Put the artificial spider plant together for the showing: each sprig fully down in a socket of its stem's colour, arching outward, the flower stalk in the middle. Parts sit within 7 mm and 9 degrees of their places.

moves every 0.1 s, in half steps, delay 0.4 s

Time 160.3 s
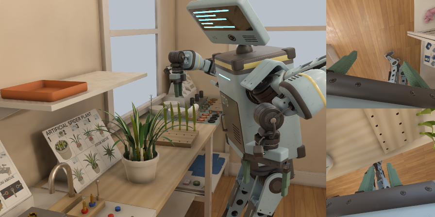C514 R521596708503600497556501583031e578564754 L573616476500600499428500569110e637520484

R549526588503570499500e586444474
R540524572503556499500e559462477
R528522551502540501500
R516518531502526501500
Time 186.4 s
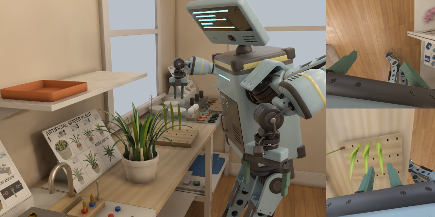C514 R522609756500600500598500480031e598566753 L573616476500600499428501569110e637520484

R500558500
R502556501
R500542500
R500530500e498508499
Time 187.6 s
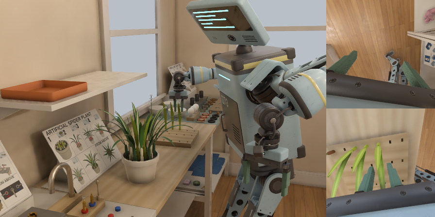C514 R521630755500600499598500480031e598568753 L573616476500600499428501569110e637520484

R500498500500500500493
hold
hold
R500494500
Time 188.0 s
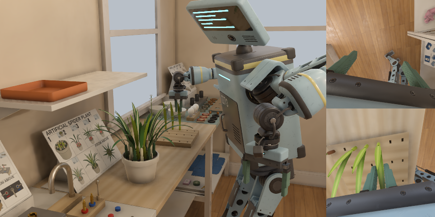C514 R521630755500600499598500480017e598568753 L573616476500600499428501569110e637520484

R500484500500500500493
R503474499
R500468500
R500470500
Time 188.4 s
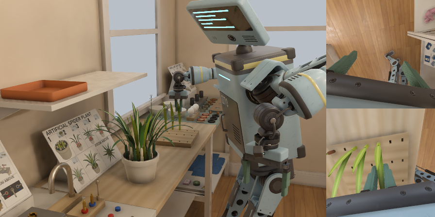C514 R521630755500600499598500480015e598568753 L573616476500600499428501569110e637520484

R500476500
R500488500
hold
R500500500
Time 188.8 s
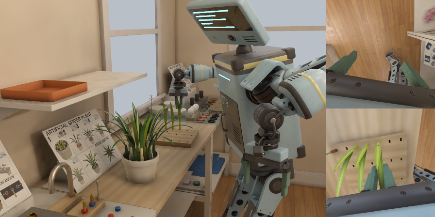C514 R521624755500600500598500480015e598567753 L573616476500600499428501569110e637520484

hold
R501498498
R500492494500498500500
R501484485500496500500
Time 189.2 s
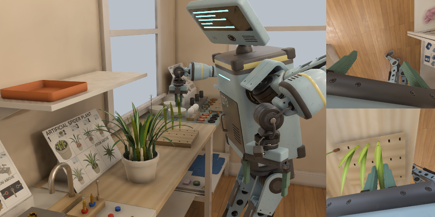C514 R521621755500600499598500480015e598567753 L573616476500600499428501569110e637520484

R499474472500492500500
R498464459498486499500e497502501
R495452438498478499500e489506502
R490442417500472500500
R488438404500468500500
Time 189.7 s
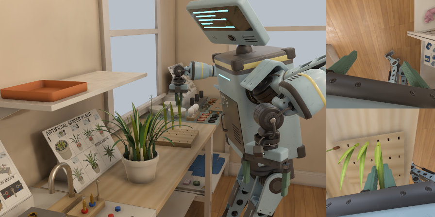C514 R521619753500600500598500482015e599567753 L573616476500600499428501569110e637520484

R486436397498464499500
R484438396498464499500
R482438396498462499500
R481438395498462499500
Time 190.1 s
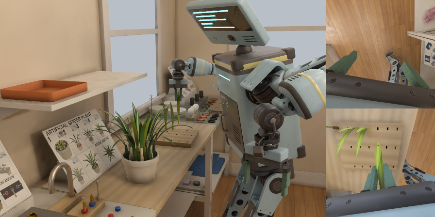C514 R520607738500600500600500500015e595567753 L573616476500600499428501569110e637520484

R479438394498462499500
R477440394498462499500
R476442391498460499500e394446476
R475444393498460499500
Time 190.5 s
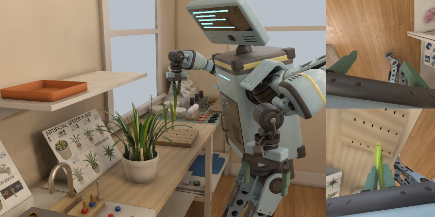C514 R517593715500600499596500528015e582562755 L573616476500600499428501569110e637520484

R475444393500460500500
R476450391498460499500
R474452390497460501500
R470456389497458501500e413444422
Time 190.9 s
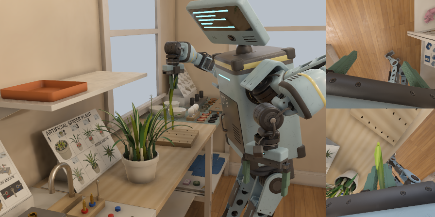C514 R512582694501600499586500552015e559552751 L573616476500600499428501569110e637520484

R468460388498456499500e421444414
R465468392498458499500e426458409
R462478393498458499500
R460488400499460502500
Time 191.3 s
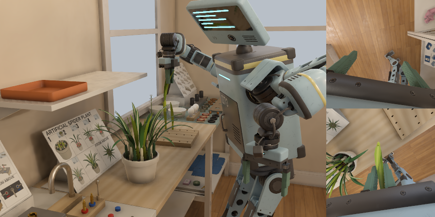C514 R506569667501600499562500578015e537539738 L573616476500600499428501569110e637520484

R458500410499460502500
R457516414498460499500
R454532415498460499500
R458552421499462502500
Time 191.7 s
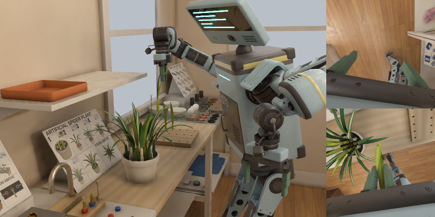C514 R498563643503600499533500594015e520529718 L573616476500600499428501569110e637520484

R468568431499462502500
R483582443499466502500
R493588455499470502500
R501584468499476502500e488536481
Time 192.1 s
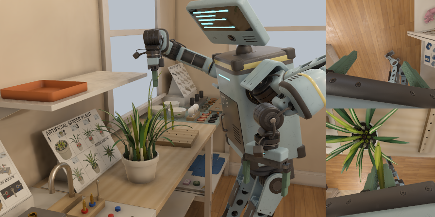C514 R489568624504600500503500600015e509530698 L573616476500600499428501569110e637520484

R507574481499484502500
R507552492499492502500
R505534498498496499500
R503514499
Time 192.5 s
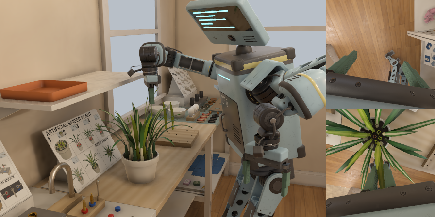C514 R486586611503600501478500598015e503538686 L573616476500600499428501569110e637520484

hold
R500500500
hold
hold
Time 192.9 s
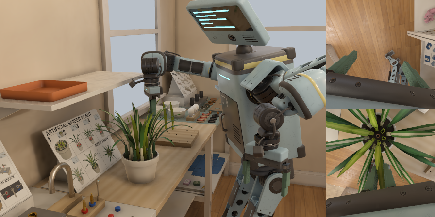C514 R488595609503600500472500596015e501544685 L573616476500600499428501569110e637520484

R499506502
R497516503
R497526503
R499534502
R500536500
R500530500502500501500
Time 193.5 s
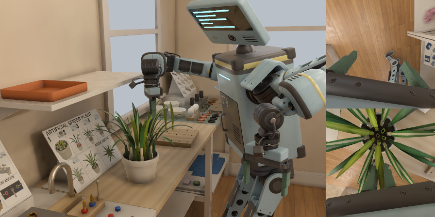C514 R488597610503600500472501596015e501544685 L573616476500600499428501569110e637520484

R500516500
R500506500
hold
hold
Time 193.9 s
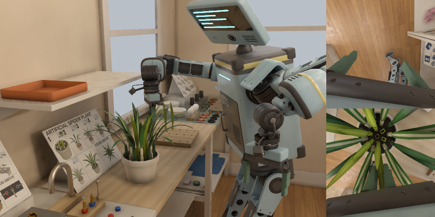C514 R487604610503600500472501596015e501548686 L573616476500600499428501569110e637520484

R500504500500500500511
hold
hold
hold
R498492499
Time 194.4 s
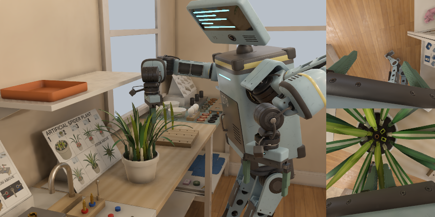C514 R487605610503600501472500596015e501549685 L573616476500600499428501569110e637520484

R494478498
R491460497
R487442495
R490440509500506500500
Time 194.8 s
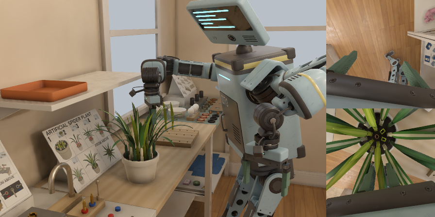C514 R487605610503600501472500596026e501549685 L573616476500600499428501569110e637520484

R497452531498516499500
R507472564500528500500
R515486593501540498500
R521496612501546498500
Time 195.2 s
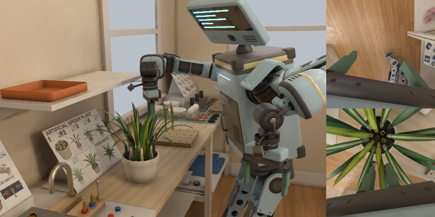C514 R485597609502600501472500596026e501545684 L573616476500600499428501569110e637520484

R526502622500550500500e551500616
R528506623500552500500e562502616
R528506621501552498500
R528510623501552496500
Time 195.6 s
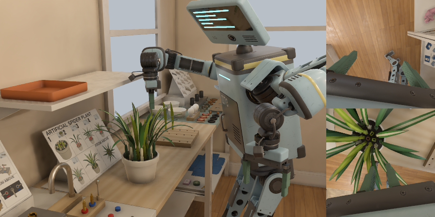C514 R486590622503600500492500600026e505542697 L573616476500600500428500569110e637520484

R528510623499550497500
R527512625499550497500
R525514624499548497500
R524516621499548497505
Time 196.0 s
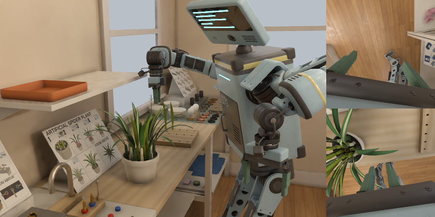C514 R492591649503600498531501595026e518543722 L573616476500600500428500569110e637520484

R522516621501548498500
R520518622501546498500
R520518620499544497500
R520520622499546497500
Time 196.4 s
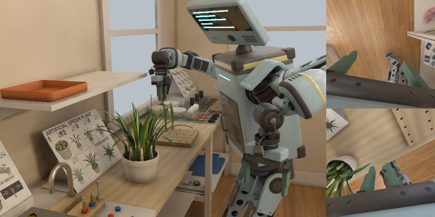C514 R498593676503600496565501576026e539549742 L573616476500600499428500569110e637520484

R520520622499546497500
R517520623498544499500
R515522623500544500500e566520507
R516524621500544500500e552520502
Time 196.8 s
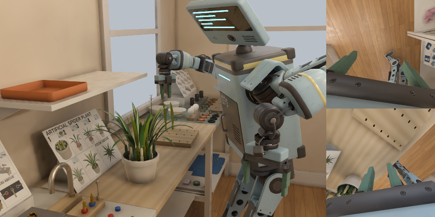C514 R502597703502600494587501548031e562556752 L573616476500600499428500569110e637520484

R515524616500542500500e540514500
R514524607503538499500
R513524588503532499500
R507518564502524501500
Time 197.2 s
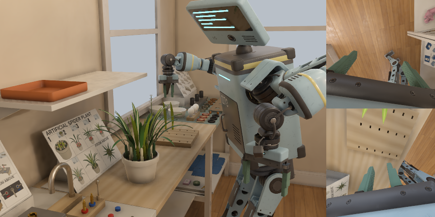C514 R506602731501600492599500515031e579560754 L573616476500600499428500569110e637520484

R503514539502514501500
R501510520502506501500
hold
hold
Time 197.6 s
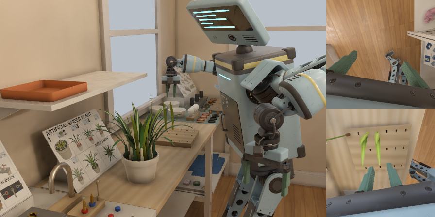C514 R509606752499600492599500489031e587562754 L573616476500600499428501569110e637520484

R500500500
hold
R500508500
R500522500
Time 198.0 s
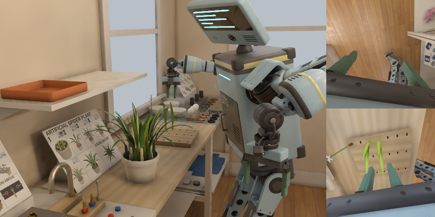C514 R510609760498600492598500479031e587562754 L573616476500600499428501569110e637520484

R499538497499500497500
R499554497
R499562497500502500500e500506500
R499558496e500506500
R499548496e500504500
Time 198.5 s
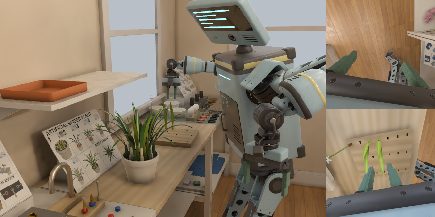C514 R510611760498600492598500479031e588562754 L573616476500600499428501569110e637520484

R499538497
R498524499
R501514498
R500506500
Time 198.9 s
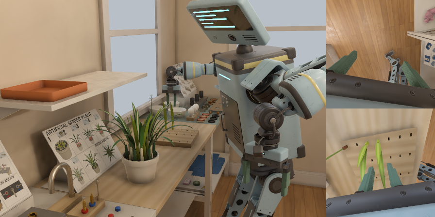C514 R510624759499600492598500479031e587563754 L573616476500600499428500569110e637520484

hold
hold
R500500500500500500492
hold
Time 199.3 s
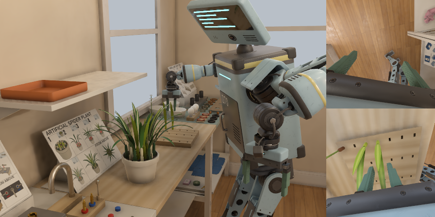C514 R510630759499600492598500479031e586563754 L573616476500600499428501569110e637520484

R500500500500500500492
R500500500500500500492
R500500500500500500492
R500500500500500500493
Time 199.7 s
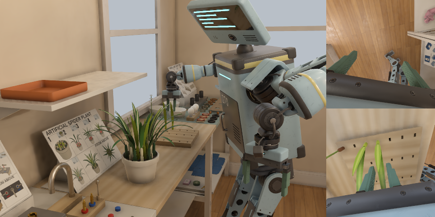C514 R510630759499600492598500479023e586563754 L573616476500600499428501569110e637520484

hold
hold
R500498500
R500492500
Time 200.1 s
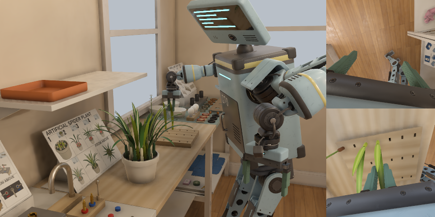C514 R510630759499600492598500479016e586563754 L573616476500600499428501569110e637520484

R500484500
R501474498
R501468498
R500470500
R500476500
R500488500
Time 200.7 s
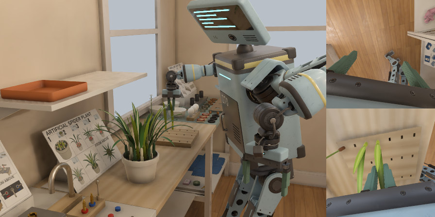C514 R510628759499600492598500479015e587563754 L573616476500600499428501569110e637520484

hold
hold
R500490494500496500500
R501480485500490500500
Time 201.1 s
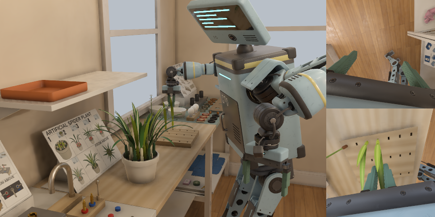C514 R510622759498600492598500479015e587562754 L573616476500600499428501569110e637520484

R499470472500482500500
R498462459500474500500
R494448440500460500500e489502500
R492436423500446500500e478500501
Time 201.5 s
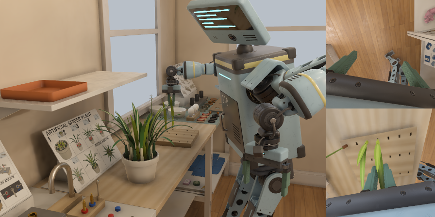C514 R510621759499600492598500479015e587562754 L573616476500600499428501569110e637520484

R488430410500436500500e461494501
R484430405498432499500
R480430401498430499500
R480432401500428500500
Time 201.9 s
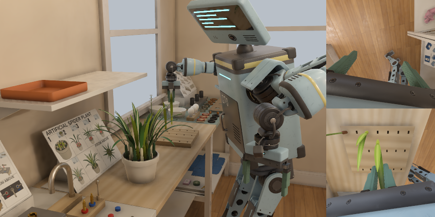C514 R509612749500600492600500501015e587562754 L573616476500600499428501569110e637520484

R479432401500426500500
R476432402498426499500
R474434401498426499500
R472436401498424499500
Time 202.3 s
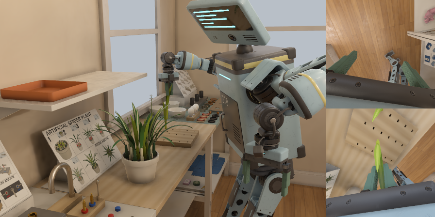C514 R506596728504600493587500550015e576559754 L573616476500600499428501569110e637520484

R473440399498422499500
R472442396500422500500e408450448
R470446395500420500500e416436438
R470450395498418499500e430424430
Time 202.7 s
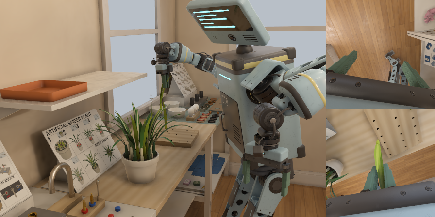C514 R502583709507600496552500585015e557552750 L573616476500600499428501569110e637520484

R469456393497416501500e443412422
R467466392499416502500e452416416
R467478397500418500500e456434416
R466486405499422502500e458458421
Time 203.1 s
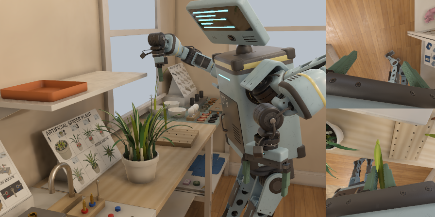C514 R495569684509600502486499599015e536541738 L573616476500600499428501569110e637520484

R466504407500422500500e449486418
R465516404500418500500e447502417
R459534402499414502500e451512418
R454552403500412500500
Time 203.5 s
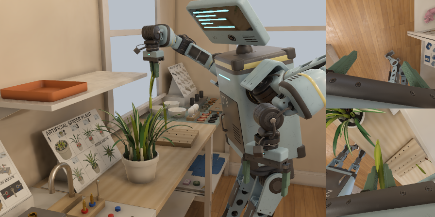C514 R489561663507600507435500576015e525523720 L573616476500600499428501569110e637520484

R449564411499412502500
R444578425497414501500
R445584442497422501500
R447586457499434502500
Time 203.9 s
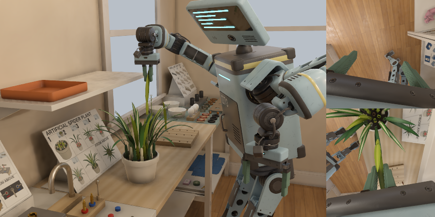C514 R480564639502599510401500516015e514522701 L573616476500600499428501569110e637520484

R456578474499450502500
R468566484499464502500
R479546494499480502500e495520492
R487528500500490500500e498508495
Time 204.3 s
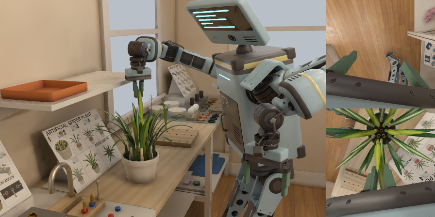C514 R470578623496600509409501459015e505532686 L573616476500600499428501569110e637520484

R494512500
hold
hold
hold
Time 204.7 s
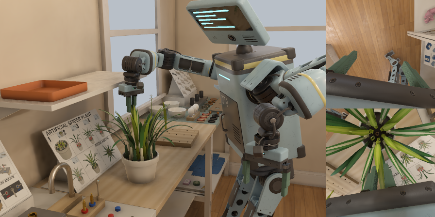C514 R461595617493599507429500430015e502540681 L573616476500600499428500569110e637520484

R499508502
R499516504
R499526504
R499532502
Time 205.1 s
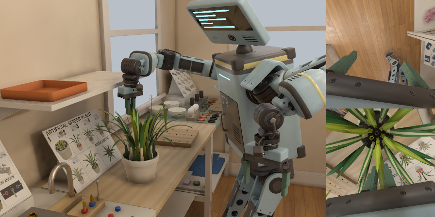C514 R461596617493599507430500428015e502540681 L573616476500600499428501569110e637520484

R502536501
R500530500
R500518500
R500506500
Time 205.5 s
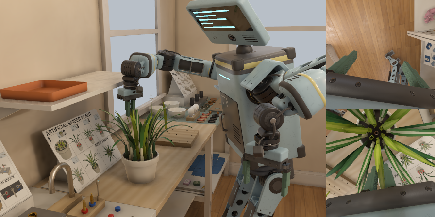C514 R460599617493599507430500428015e501542681 L573616476500600499428501569110e637520484

hold
hold
R500504500500500500511
hold
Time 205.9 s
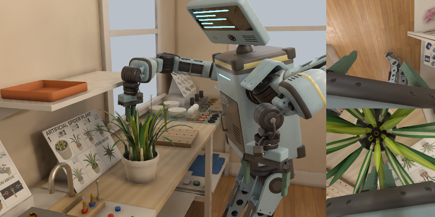C514 R460605617493599507430500428015e501545682 L573616476500600499428500569110e637520484

hold
hold
R501490498
R503478499
R503458497
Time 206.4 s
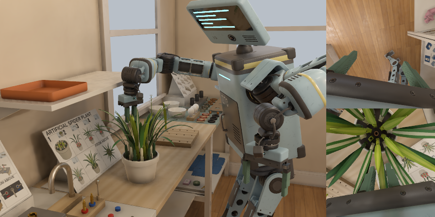C514 R461606617493599507430500428026e501545682 L573616476500600499428501569110e637520484

R506440496
R511434504500506500500
R520446520500520500500
R530460545500542500500
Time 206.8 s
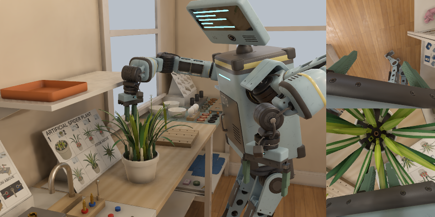C514 R461603617493599507430500428026e501544682 L573616476500600499428501569110e637520484

R545472570501564498500
R555480590501578498500e531478586
R557486601500588500500e539480597
R555488605498592499500e545490599
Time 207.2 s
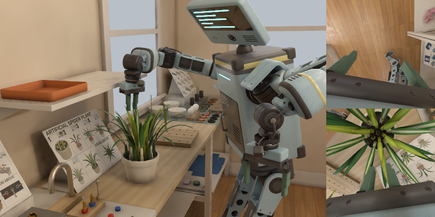C514 R463591619493599508425500433026e503538684 L573616476500600499428500569110e637520484

R553494606499592497500e551500599
R548494609499592497500e561502596
R543496609498592499500
R540500608498592499500
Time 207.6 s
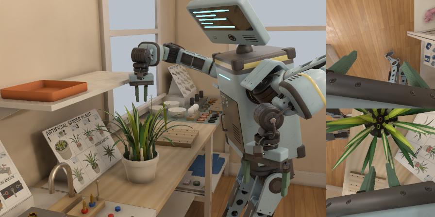C514 R474585637497599510401499484026e509533702 L573616476500600499428500569110e637520484

R535504608498592499500
R530504605499586502500
R526508599499580502500
R521510588499574502505
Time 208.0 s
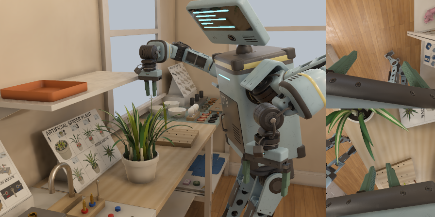C514 R485584661504600507415500552026e522534724 L573616476500600499428500569110e637520484

R516512580499566502500e562526540
R513512577502562501500
R511514574502558501500
R509518580501562503500
